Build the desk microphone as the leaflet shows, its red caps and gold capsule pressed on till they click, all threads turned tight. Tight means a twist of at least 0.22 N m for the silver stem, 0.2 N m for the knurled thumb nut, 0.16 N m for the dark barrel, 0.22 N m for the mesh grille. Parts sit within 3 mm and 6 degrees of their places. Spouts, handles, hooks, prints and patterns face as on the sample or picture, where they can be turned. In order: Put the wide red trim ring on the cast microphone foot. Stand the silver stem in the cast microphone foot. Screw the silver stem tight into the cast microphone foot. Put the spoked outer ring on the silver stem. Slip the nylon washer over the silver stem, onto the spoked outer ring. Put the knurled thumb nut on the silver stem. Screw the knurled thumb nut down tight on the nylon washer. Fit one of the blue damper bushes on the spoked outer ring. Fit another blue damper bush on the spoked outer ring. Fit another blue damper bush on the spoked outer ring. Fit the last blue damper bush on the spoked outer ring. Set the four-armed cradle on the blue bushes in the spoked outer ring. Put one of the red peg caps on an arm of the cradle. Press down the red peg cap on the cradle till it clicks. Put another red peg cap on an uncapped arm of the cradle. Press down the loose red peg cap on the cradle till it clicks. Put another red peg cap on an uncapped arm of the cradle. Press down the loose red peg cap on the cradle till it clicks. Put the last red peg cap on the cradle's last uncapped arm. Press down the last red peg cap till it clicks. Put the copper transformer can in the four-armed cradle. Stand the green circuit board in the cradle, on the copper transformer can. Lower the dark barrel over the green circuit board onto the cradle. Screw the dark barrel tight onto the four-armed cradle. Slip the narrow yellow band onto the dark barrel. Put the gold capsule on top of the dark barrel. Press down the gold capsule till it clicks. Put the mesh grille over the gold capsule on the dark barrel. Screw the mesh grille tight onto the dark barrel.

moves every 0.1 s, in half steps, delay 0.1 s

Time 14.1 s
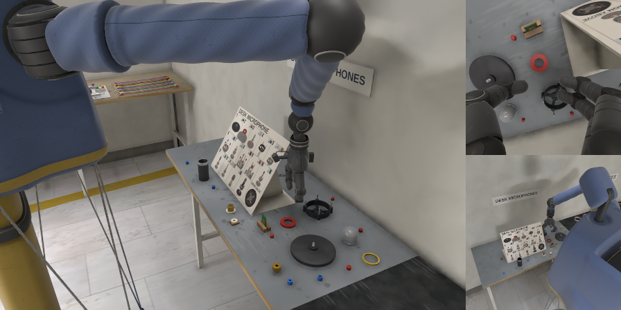C526 R548671513500600501501499600053t500461662i515537664m485537664e540522423

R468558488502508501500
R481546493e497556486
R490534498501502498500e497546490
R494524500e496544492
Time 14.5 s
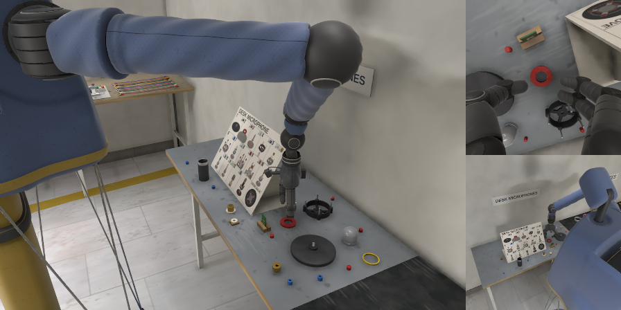C526 R543683511500600502505498600053t500461662i515537664m485537664e540534421

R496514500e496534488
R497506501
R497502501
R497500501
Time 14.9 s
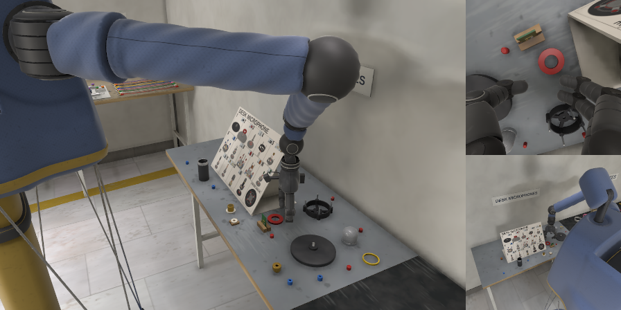C526 R542687511500600502505498600053t500461662i515537664m485537664e539540420

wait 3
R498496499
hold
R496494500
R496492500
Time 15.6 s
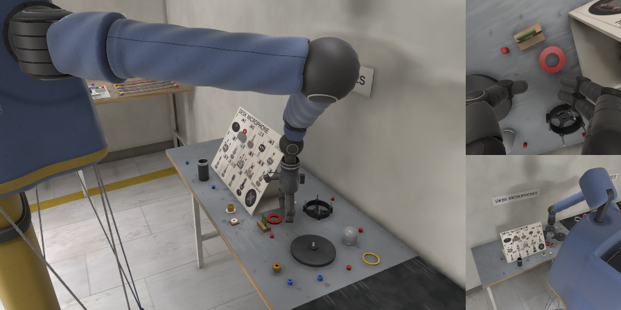C526 R542687511500600502505498600053t500461662i515537664m485537664e539540420

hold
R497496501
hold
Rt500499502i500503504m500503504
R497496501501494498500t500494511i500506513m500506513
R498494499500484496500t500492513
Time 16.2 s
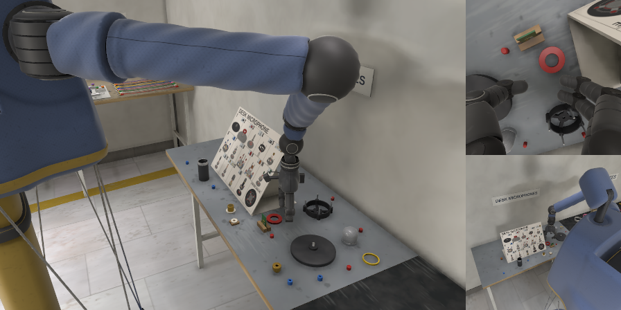C526 R542687511500600502505498600054t500461663i515538665m485538665e539540420

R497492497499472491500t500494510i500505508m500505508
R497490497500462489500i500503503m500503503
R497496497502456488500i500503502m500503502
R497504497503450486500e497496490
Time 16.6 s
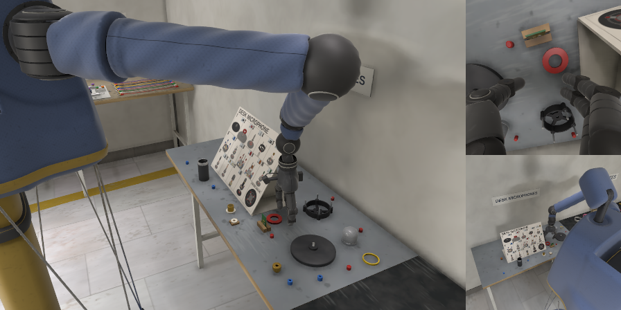C526 R542686510505600502487499599070t500453676i515545677m485545677e539539419

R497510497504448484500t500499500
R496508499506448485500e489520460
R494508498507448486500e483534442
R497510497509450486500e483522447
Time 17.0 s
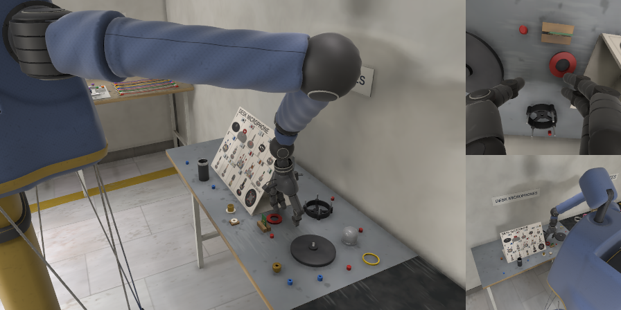C526 R542687510513599508452500587072t500452677i515547678m485547678e538539415

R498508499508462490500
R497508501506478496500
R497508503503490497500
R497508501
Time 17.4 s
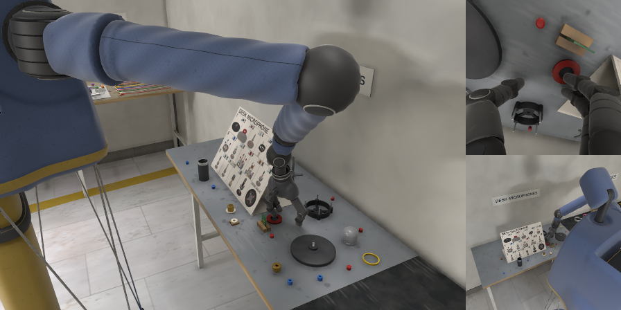C526 R542690510516597517429500571072t500452677i515547678m485547678e536542408

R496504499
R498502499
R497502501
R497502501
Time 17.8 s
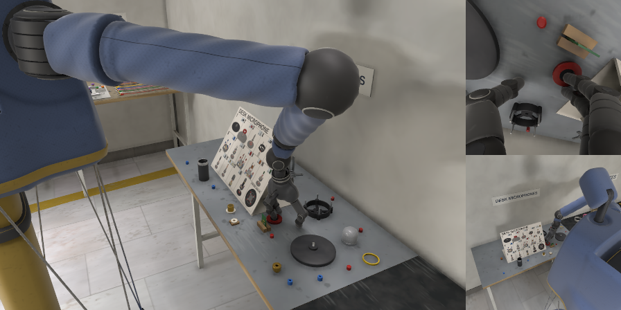C526 R543692510517597517428500570072t500452677i515547678m485547678e535543407

R503502499
R508502495
R515502493i500499500
R522502491i500497500
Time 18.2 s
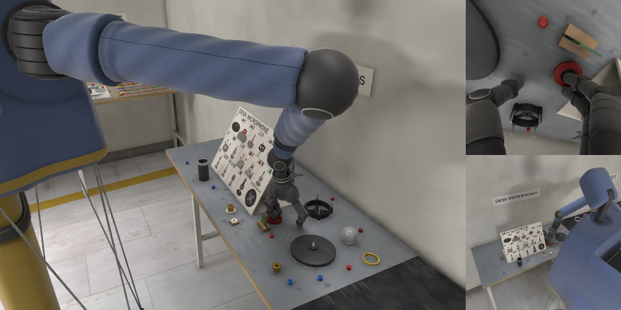C526 R543692510516597518428499570073t500452677i515549678m485547678e535543406

R528502489i500496500
R528502487i500495501
R525500490i500494501
R522500491i500493501
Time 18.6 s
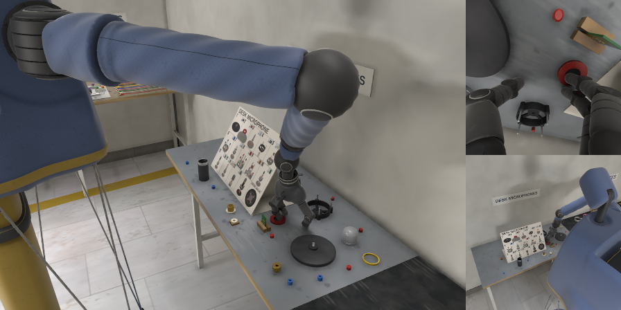C526 R548692508516597518428499570074t500452677i515550678m485547678e535543404

R518502492i500493500
R513502494i500493500
R508502496
R503502497
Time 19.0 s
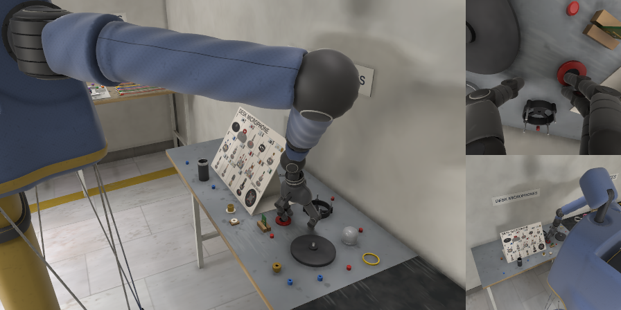C526 R552692506516597518428499570073t500452677i515548678m485547678e534543403

Ri500494500
hold
hold
R499498497i500494500
R499492497e502492505
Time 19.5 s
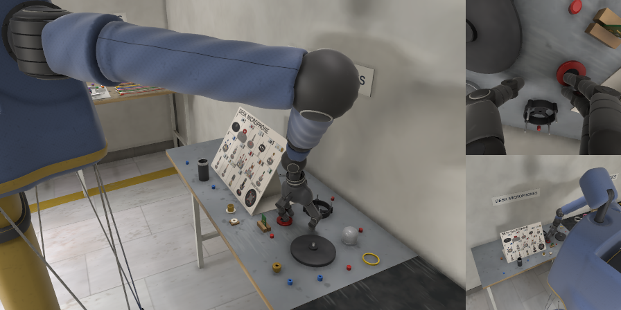C526 R553692506516597518428499570072t500452677i515547678m485547678e534543403

R498484499
R497476501t500502496i500497496m500497497
R496478500497506501500t500505492i500499492m500495493
R497480503497516503500m500495493
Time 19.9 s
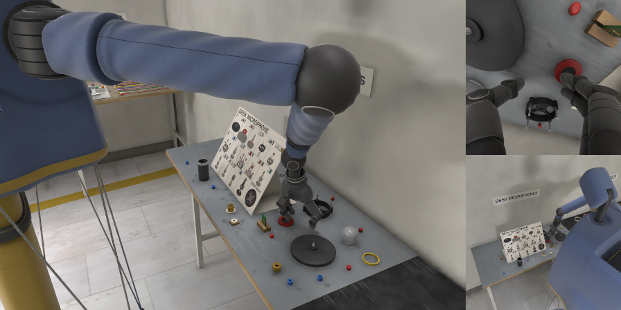C526 R553689506517597517429500570066t500454675i515540676m485545677e534541403

R493480506496532505500t500505492i500500492m500496492
R488478508495544507500t500504493i500497492m500496492
R478480513494558511500e513502545
R470486519493570514500t500502497i500499497e517502558
